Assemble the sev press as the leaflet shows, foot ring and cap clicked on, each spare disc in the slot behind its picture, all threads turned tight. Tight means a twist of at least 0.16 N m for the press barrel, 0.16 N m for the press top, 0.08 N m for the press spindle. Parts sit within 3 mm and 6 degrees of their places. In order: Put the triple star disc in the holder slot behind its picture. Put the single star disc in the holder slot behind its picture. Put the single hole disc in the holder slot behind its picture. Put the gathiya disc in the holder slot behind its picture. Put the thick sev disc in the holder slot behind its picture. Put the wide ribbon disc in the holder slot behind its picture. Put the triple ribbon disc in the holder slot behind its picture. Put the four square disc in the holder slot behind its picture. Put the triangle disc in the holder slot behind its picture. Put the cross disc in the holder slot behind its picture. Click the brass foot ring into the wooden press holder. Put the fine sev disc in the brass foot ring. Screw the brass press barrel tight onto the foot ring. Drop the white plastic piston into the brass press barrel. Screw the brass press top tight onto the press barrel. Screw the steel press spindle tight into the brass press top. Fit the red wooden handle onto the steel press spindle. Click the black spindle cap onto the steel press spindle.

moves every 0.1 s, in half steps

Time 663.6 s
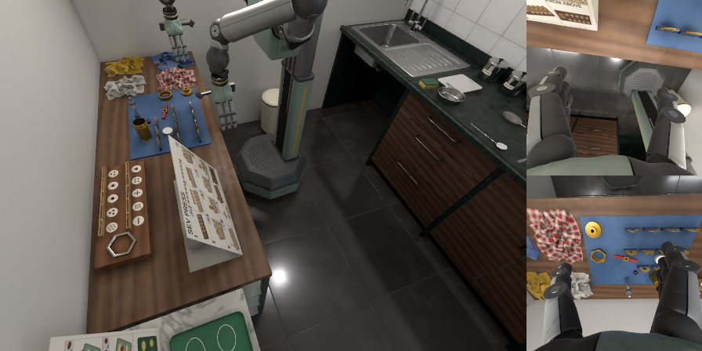C552 R399661556500600500539500408126t500425645i523574647m500574647r477574647e415569627 L462672454500600500461500592126t500576645i523426647m500426647r477426647e531567452

R501498503 L501498503
B501504503
B504515511
B508529522
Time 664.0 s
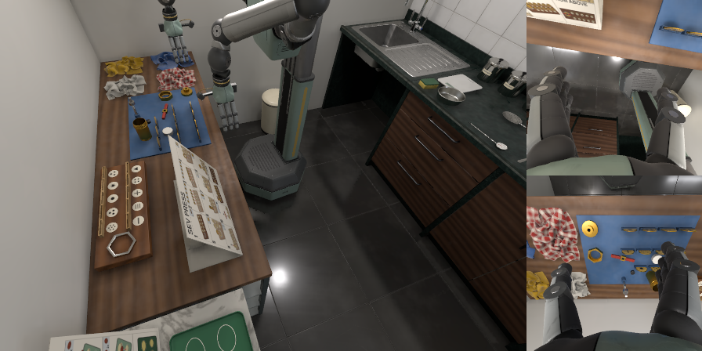C552 R399661553500600500540500408126t500425645i523574647m500574647r477574647e415569623 L464672452500600499459501591126t500576645i523426647m500426647r477426647e533567449

B511541531
B513550537
B513553540
R505498504 B513553540
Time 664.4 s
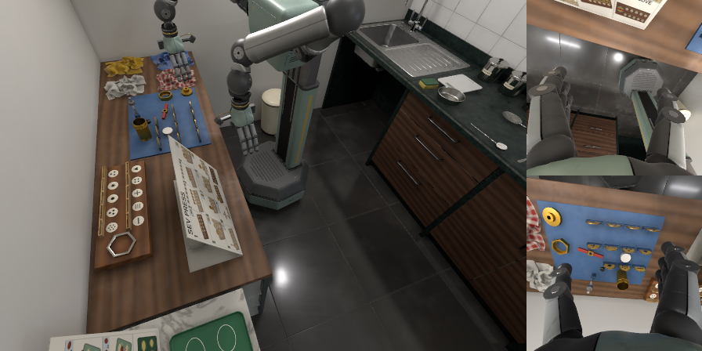C552 R409661511500600501551501414126t500425645i523574647m500574647r477574647e415569590 L486673420500600500448500586126t500576645i523426647m500426647r477426647e551567430

B512547536
B509536528
B506525520
B503511509
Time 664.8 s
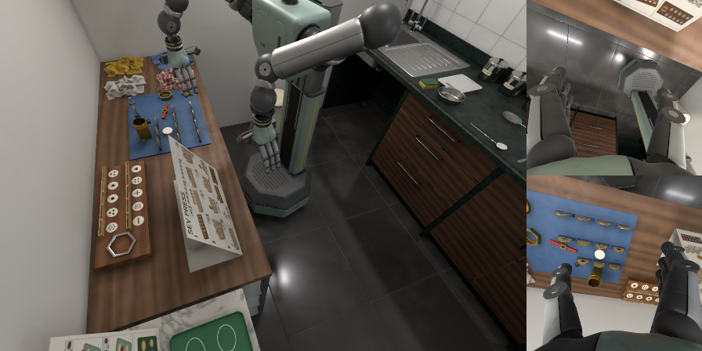C552 R418661488499600501557501418126t500425645i523574647m500574647r477574647e418569563 L501673403499600500442499582126t500576645i523426647m500426647r477426647e568567416

hold
hold
B500500500
R507500496
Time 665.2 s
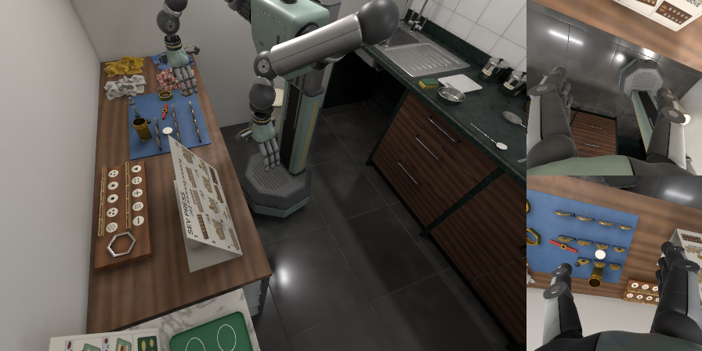C552 R417661490500600500557500418126t500425645i523574647m500574647r477574647e418569562 L500672404500600500442500582126t500576645i523426647m500426647r477426647e568567415

R511504494500500497500
R511508500497502491500
R511512506494504489500e479528513
R513516510493504487500e473538515
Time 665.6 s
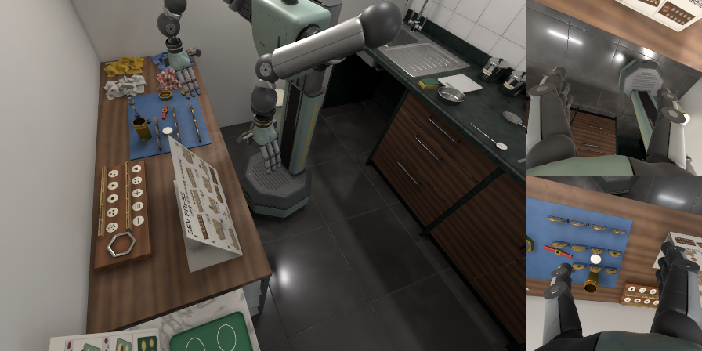C552 R420663489506600498556495417126t500425645i523574647m500574647r477574647e415572564 L501672403500600500442500581126t500576645i523426647m500426647r477426647e568567415

R515518510493504484500e470542518
R518520507492506483500e469548522
R521522507492508480500e467556529
R520522511490510479500e469562534
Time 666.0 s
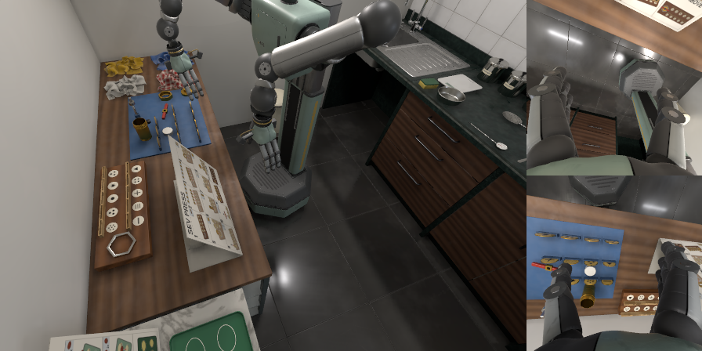C552 R424668490520598491550482415126t500425645i523574647m500574647r477574647e409582570 L501672403500600500442500581126t500576645i523426647m500426647r477426647e568567415

R515522516490512479500e469568542
R511522520489514477500e471572551
R510524524487516476500e475578558
R505522528489518477500e483578562
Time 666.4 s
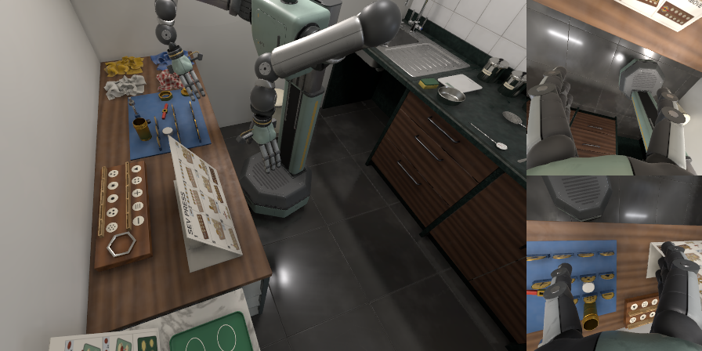C552 R427673494534592480536468412126t500425645i523574647m500574647r477574647e402597581 L501672403500600500442500581126t500576645i523426647m500426647r477426647e568567415

R497522534490522476500e491576568
R491522540490524479500e497576579
R487524547492528480500e505574585
R483526556493530482500e518570589
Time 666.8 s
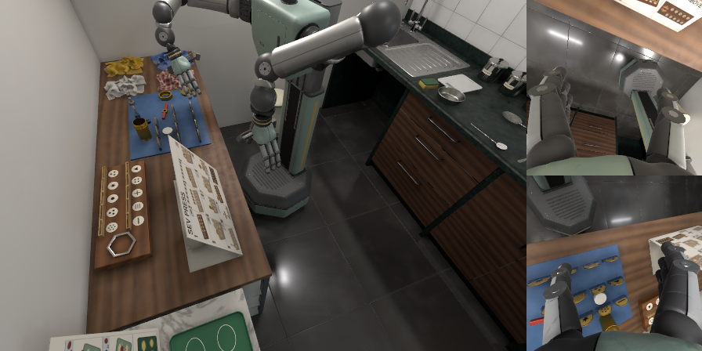C552 R425679503543584467512458410126t500425645i523574647m500574647r477574647e402614599 L501672403500600500442500581126t500576645i523426647m500426647r477426647e568567415

R477526565496532484500e525560591
R473528572499532487500e532548589
R471528579503532489500e542538588
R470528589506534492500e549530589
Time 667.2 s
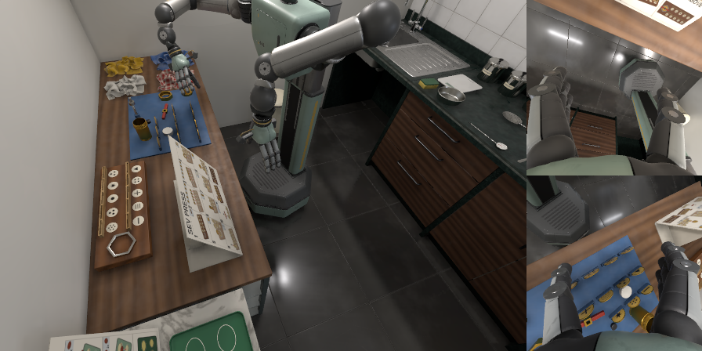C552 R418685519541580456485458410126t500425645i523574647m500574647r477574647e409625620 L500672403500600500442500581126t500576645i523426647m500426647r477426647e568567415

R470524595507534496500e552510587
R472524600511532500500e553494580
R475520603516530502500e555484570
R478516606517530503500e556474566
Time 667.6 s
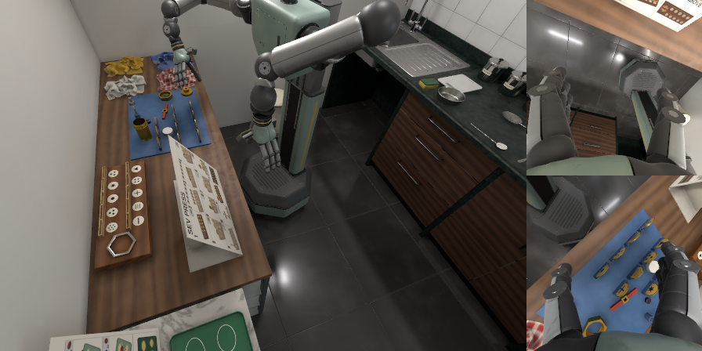C552 R412690541530584455463466413126t500425645i523574647m500574647r477574647e422625638 L500672403500600500442500581126t500576645i523426647m500426647r477426647e568567415

R479510607518528504500
R484504606521524507500
R486498600523522509500e548448537 Le496500499
R489492595523518509500e544440530
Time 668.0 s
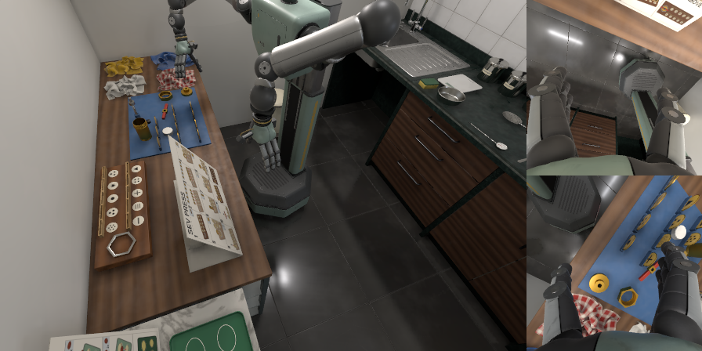C552 R408691564518591463449477417126t500425645i523574647m500574647r477574647e434615650 L500672404500600500442500582126t500576645i523426647m500426647r477426647e568567415

R492488592525516509500e538436522
R491482582524512510500e532438513
R495482572524508510500e524438502
R497480565523508509500e521444499
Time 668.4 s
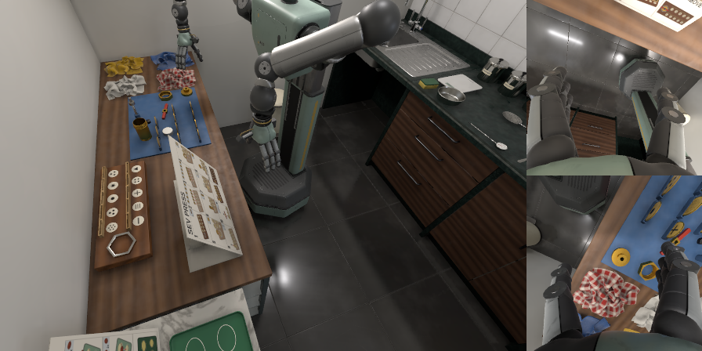C552 R405688582509597479443488419126t500425645i523574647m500574647r477574647e442600653 L500672403500600500442500581126t500576645i523426647m500426647r477426647e568567415

R498478555521506507500e516446493
R498478547520504509500e511450489
R498480538518502507500e507456487
R498482533514502506500e506464486
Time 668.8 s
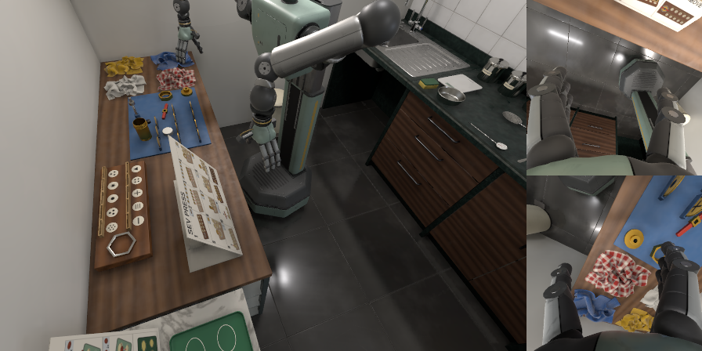C552 R404684591503600492441495419126t500425645i523574647m500574647r477574647e446588651 L500672403500600500442500581126t500576645i523426647m500426647r477426647e568567415

R498484524513500504500e503470489
R500486517510500504500e500476489
R501490513507500501500e500484494
R501494507504500501500e499492496
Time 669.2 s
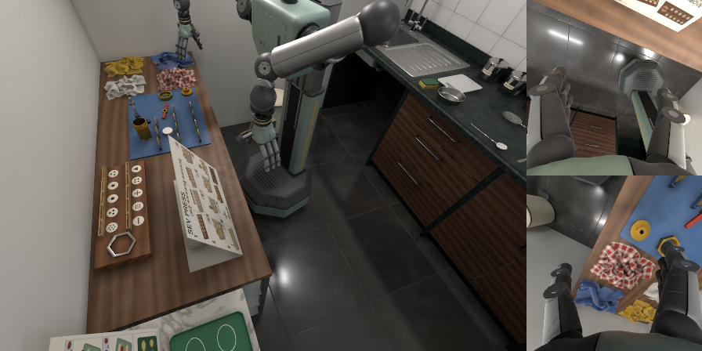C552 R404681595500600499441500419126t500425645i523574647m500574647r477574647e447582649 L500672403500600500442500582126t500576645i523426647m500426647r477426647e568567415

R503498503
hold
R501498501
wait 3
R503498500
R506498500
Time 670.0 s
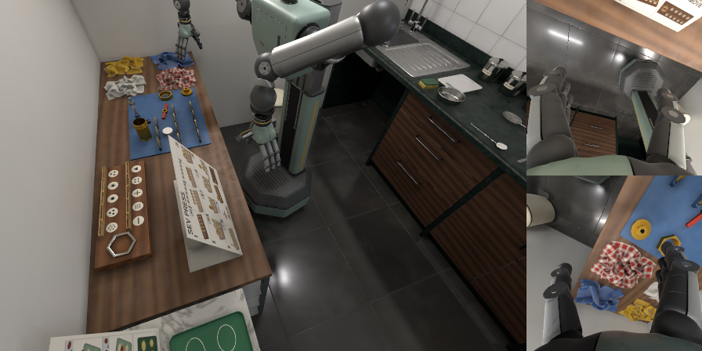C552 R404681595500600500441500419126t500425645i523574647m500574647r477574647e447582649 L500672403500600500442500581126t500576645i523426647m500426647r477426647e568567415

hold
hold
R503502523500506500500t500501500i500499500m500499500r500499500
R504508547499514501500t500504500i500496500m500496500r500496500
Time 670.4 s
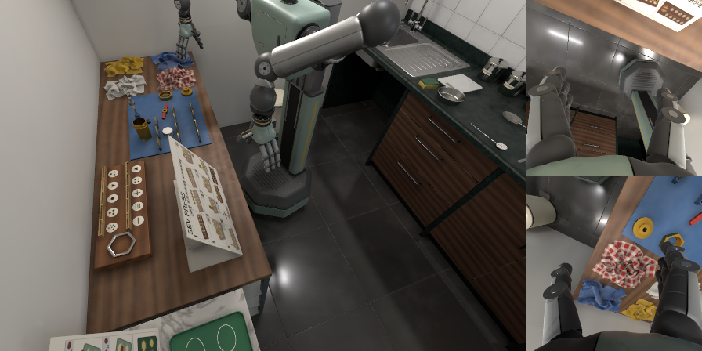C552 R404682599500600500438500421126t500425645i523573647m500573647r477573647e449581649 L500672403500600500442500582126t500576645i523426647m500426647r477426647e568567415

R507512567497520503500t500507500i500492500m500492500r500492500
R509516581499522501500t500510500i500491500m500491500r500491500
R508520593499526501500t500510500i500490500m500490500r500490500
R506520598497530503500t500509500i500490500m500490500r500490500
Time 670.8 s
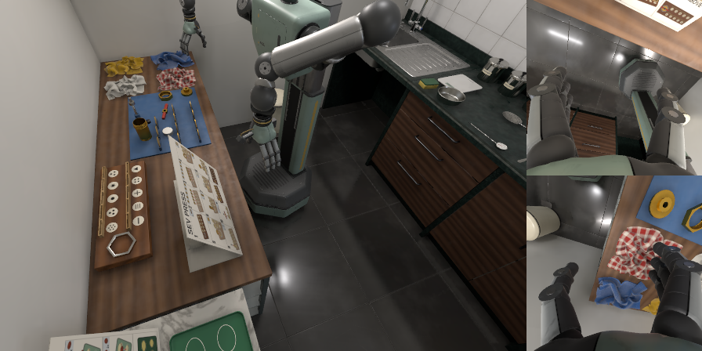C552 R405686617499600498425498434107t500436646i523561647m500561647r477561647e460577653 L501672403500600500442500581126t500576645i523426647m500426647r477426647e568567415

R506520600499530504500t500507499i500489499m500489499r500489499
R509522600500530503500t500506499i500489499m500489499r500489499
R513522599500530503500t500506500i500489500m500489500r500489500
R516520596499528504500t500507499i500490500m500490500r500490500
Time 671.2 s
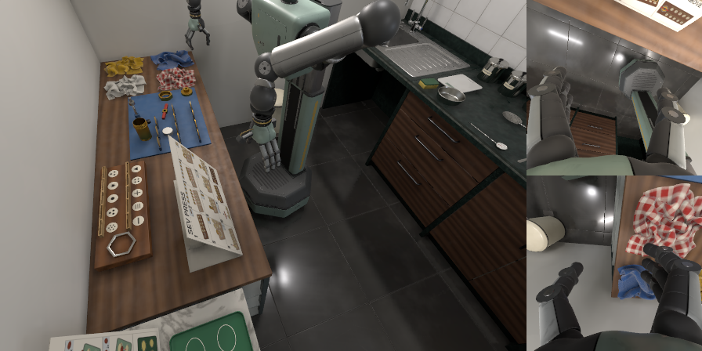C552 R407691639496600498412496453087t500443645i523548646m500548646r477548646e469576655 L500672403500600500442500581126t500576645i523426647m500426647r477426647e568567415

R523520595499528504500t500508499i500489500m500489500r500489500
R530522594500530503500t500509500i500489500m500489500r500489500
R539522591500530503500t500510500i500488500m500488500r500488500
R549522587499530504500t500510500i500488500m500488500r500488500
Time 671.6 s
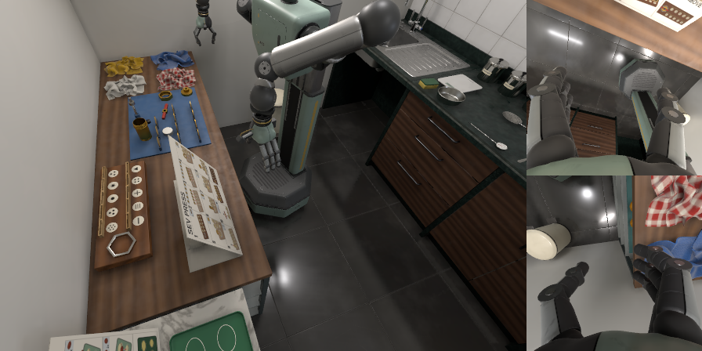C552 R414696659493600498404493474063t500453645i523534646m500534646r477534646e477576656 L500672404500600500442500581126t500576645i523426647m500426647r477426647e568567415

R556522582499530504500t500510500i500488500m500488500r500488500
R562522580500530503500t500510500i500488500m500488500r500488500
R567520574501530504500t500511500i500495500m500495500r500495500
R570520568501528504500t500511500i500495500m500495500r500495500
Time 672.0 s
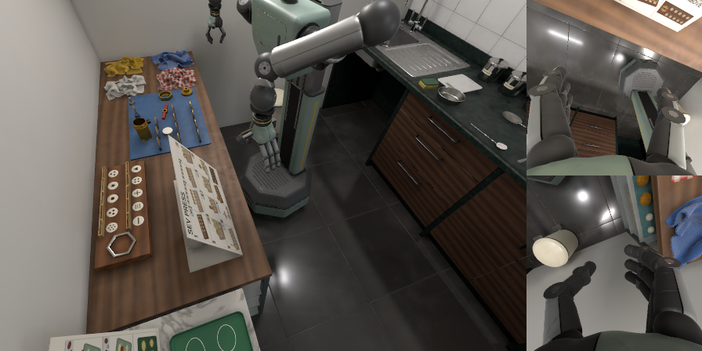C552 R428701676490600500401490496041t500465645i523523647m500523647r477523647e487578658 L500672404500600500442500582126t500576645i523426647m500426647r477426647e568567415

R566518561500526503500t500512500i500497500m500497500r500497500
R560516556501524501500t500512500
R551514548501520501500t500508498i500495499m500495499r500495499
R542512540501516501500t500501500i500499500m500499500r500499500
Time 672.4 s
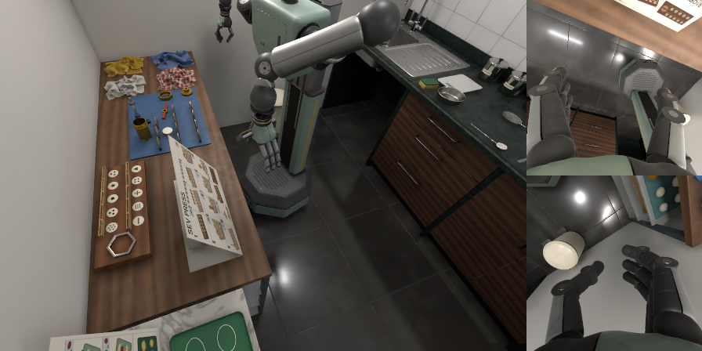C552 R440705688489599502401489513025t500476644i523519646m500519646r477519646e495580659 L500672404500600500442500581126t500576645i523426647m500426647r477426647e568567415

R524506521501510501500t500501500
R510500507500504500500t500505499i500498500m500498500r500498500
Rt500517495i500492498m500492498r500492498
Rt500501500i500501500m500501500r500501500
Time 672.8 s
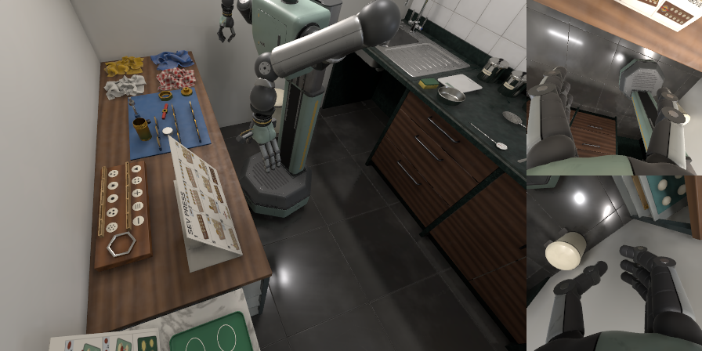C552 R442706690489599502402489516014t500484643i523515645m500515645r477515645e497581659 L500672404500600500442500581126t500576645i523426647m500426647r477426647e568567415

Rt500497502
hold
B501502501
Rt500499500 B505506505
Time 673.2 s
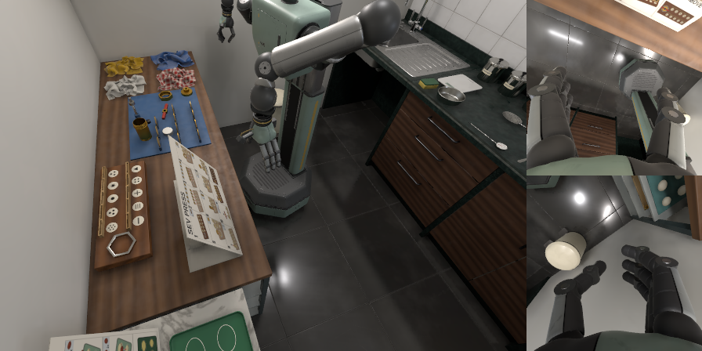C552 R441706689489599502402489516023t500479645i523519646m500519646r477519646e497581658 L501672403500600500442500581126t500576645i523426647m500426647r477426647e568567415

B510512511
B516518517
B521525523
B526531528
